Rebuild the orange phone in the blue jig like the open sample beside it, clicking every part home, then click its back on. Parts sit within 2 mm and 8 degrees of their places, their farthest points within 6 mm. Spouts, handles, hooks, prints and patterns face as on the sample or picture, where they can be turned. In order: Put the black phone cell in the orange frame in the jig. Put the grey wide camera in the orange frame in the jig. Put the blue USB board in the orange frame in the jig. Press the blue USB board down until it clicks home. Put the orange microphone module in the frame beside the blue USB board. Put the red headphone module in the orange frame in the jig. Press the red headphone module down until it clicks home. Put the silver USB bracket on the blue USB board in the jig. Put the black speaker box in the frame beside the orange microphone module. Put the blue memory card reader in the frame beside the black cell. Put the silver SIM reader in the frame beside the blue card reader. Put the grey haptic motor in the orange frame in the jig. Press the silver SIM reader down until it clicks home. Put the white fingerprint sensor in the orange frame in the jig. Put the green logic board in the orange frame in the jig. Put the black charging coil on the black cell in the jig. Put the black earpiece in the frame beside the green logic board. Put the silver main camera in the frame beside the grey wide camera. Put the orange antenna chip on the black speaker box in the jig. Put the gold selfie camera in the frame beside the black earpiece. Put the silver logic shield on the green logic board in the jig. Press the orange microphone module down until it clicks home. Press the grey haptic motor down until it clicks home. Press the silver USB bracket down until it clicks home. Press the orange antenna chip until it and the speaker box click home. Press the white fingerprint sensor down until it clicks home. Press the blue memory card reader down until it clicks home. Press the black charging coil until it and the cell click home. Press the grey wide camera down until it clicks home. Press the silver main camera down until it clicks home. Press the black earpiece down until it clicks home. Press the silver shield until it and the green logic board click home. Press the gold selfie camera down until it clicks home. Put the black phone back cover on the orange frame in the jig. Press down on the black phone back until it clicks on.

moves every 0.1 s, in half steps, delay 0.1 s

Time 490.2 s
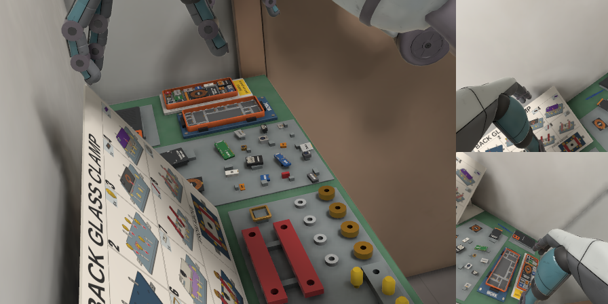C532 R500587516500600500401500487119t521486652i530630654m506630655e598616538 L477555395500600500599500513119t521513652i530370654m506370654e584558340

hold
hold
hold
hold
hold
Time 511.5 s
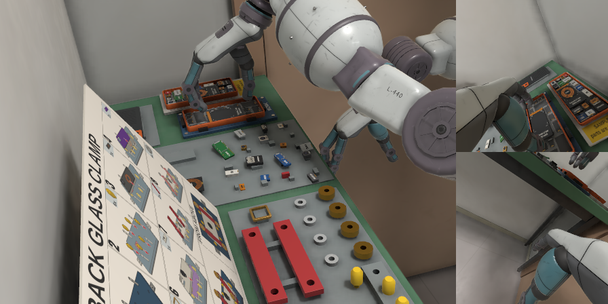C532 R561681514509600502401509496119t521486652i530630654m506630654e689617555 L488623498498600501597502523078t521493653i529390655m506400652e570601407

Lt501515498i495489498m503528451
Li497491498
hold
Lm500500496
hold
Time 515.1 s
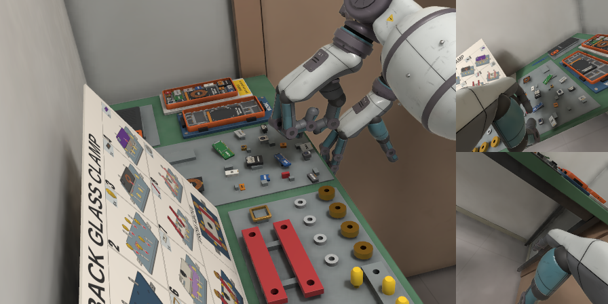C532 R561681514509600502401509496119t521486652i530630654m506630654e689617555 L525624453500600499595500530005t524461633i527425635m508446593e601602362

hold
hold
hold
L495518505500502500500
L493536509
L493546509500502500500
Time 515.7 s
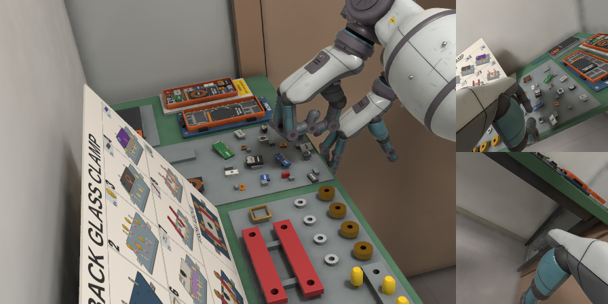C532 R561681514509600502401509496119t521486652i530630654m506630654e689617555 L525625453500600499596500529004t524459633i527424635m508446593e602602362

L495540505500502500500
L498530502
L500520500
L500510500
hold
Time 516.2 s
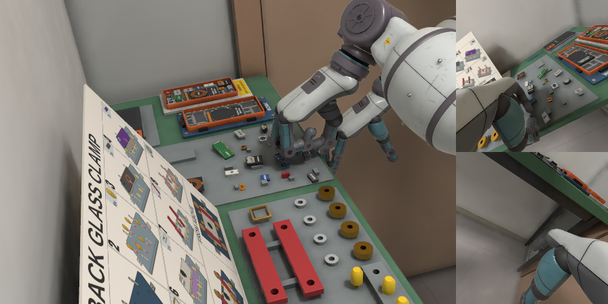C532 R561681514509600502401509496119t521486652i530630654m506630654e689617555 L524634454500600499596500528004t524459633i527424635m508446593e605604363

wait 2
Lt500497500i500503500
Lt500496500i501505500
Lt500496500
Lt500496500i501505500
Lt500501500i500501500
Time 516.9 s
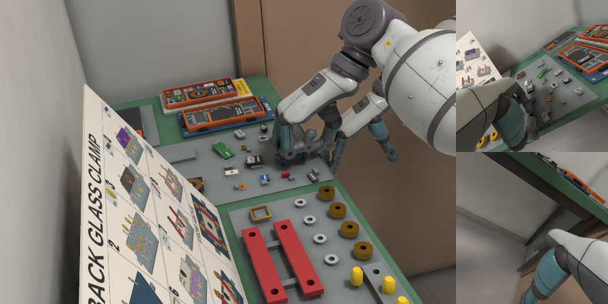C532 R561681514509600502401509496119t521486652i530630654m506630654e689617555 L524635454500600499596500528000t524456633i527428636m508446593e605604363

Lt500499498i500503498m500500497
Lm500501496
Lt500496499i500503499
Lm500500496
Lm500500496
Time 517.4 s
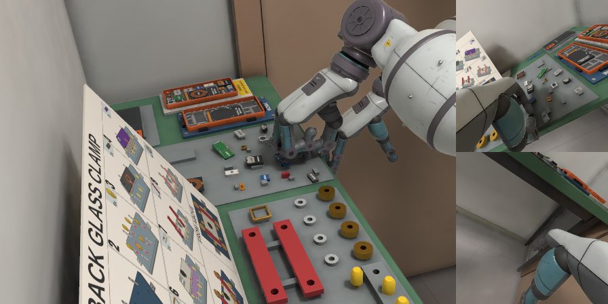C532 R561681514509600502401509496119t521486652i530630654m506630654e689617555 L524635454500600499596500528000t524457633i527429635m508446590e605604363

Lt501497499m500500496
L498496500i501503498m500500496e492494497
L493468503e479492503
L484438512498500500500e459492518
L456430536496500499500e430496552
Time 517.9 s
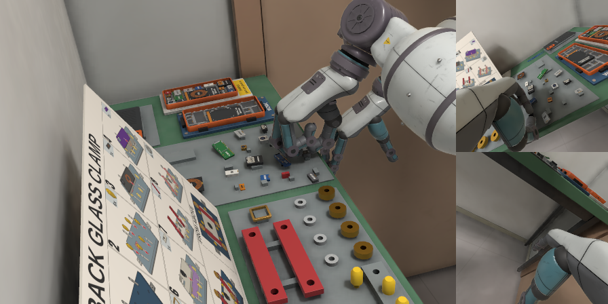C532 R561681514509600502401509496119t521486652i530630654m506630654e689617555 L524633454500600499596500528000t524457634i527429636m508446584e603603362

L425442558494498497500e405498581
L402464577492498497500e396496602
L395480584492498497500e400490607
L393494583492498499500e410484606
L395498580492498499500e419478601
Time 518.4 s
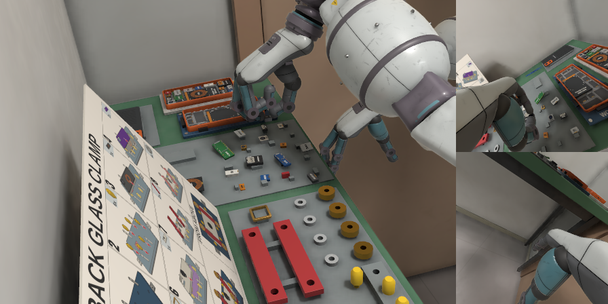C532 R561681514509600502401509496119t521486652i530630654m506630654e689617555 L506621468502600495596499529000t524457634i527429636m508446583e582602382

L404502575e430476593
L413502568496500501500
L427508556496500501500
L439510546496498501500
L455512534
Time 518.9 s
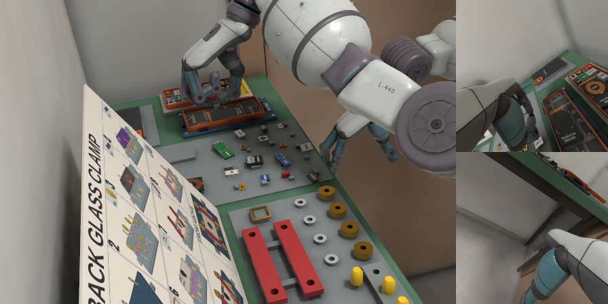C532 R561681514509600502401510496119t521486652i530630654m506630654e689617555 L483621486504599489595499530000t525457634i527429636m508446583e565596405

L468514524498500502500
L482510512
L491506505
L498502502
hold
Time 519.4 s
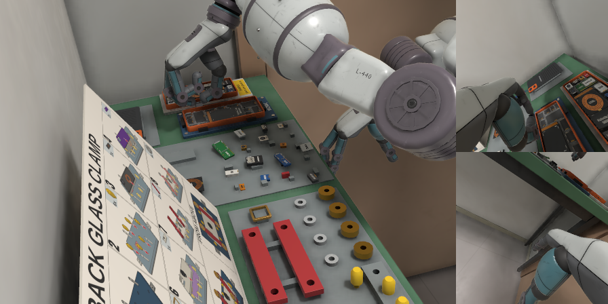C532 R561681514509600502401509496119t521486652i530630654m506630654e689617555 L476623491504599487595500531000t525457634i527429636m508446583e561594412

hold
L502520500502500500500
L502538502e511510496
L504552501e513512496
L502542502
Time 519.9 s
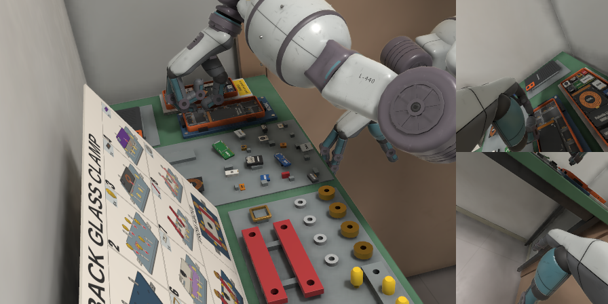C532 R561681514509600502401510496119t521486652i530630654m506630654e689617555 L476629492504599488595500531000t525457634i527429636m508446583e563595412

L502532500502500502500
L500522502
hold
L500504500
hold
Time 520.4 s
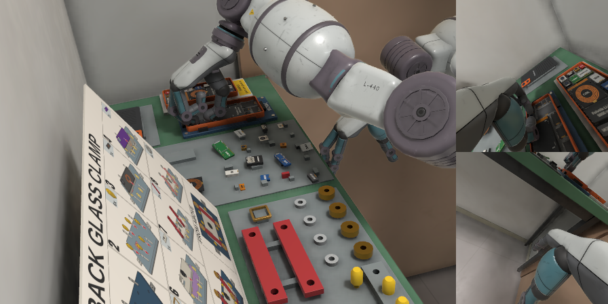C532 R561681514509600502401509496119t521486652i530630654m506630654e689617555 L476634492503599489595501531000t524457634i527429635m508446583e565597412

hold
Li500502499
Lt500499500i500501500
Lt500501500i500499500
hold
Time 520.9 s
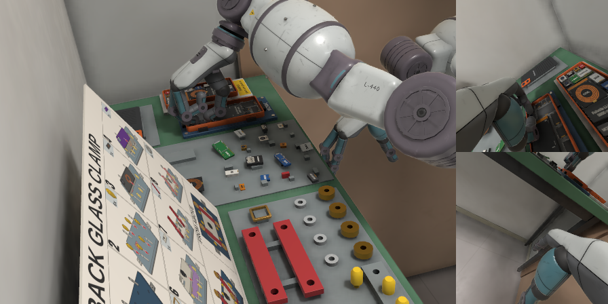C532 R561681514509600502401509496119t521486652i530630654m506630654e689617555 L476634492503599489595501531000t524457634i527428636m508446583e565597411

Lt500502500i500498500
hold
L500498500t500502500i500498500
L500482500t500502500i500498500
L500464500t500502500
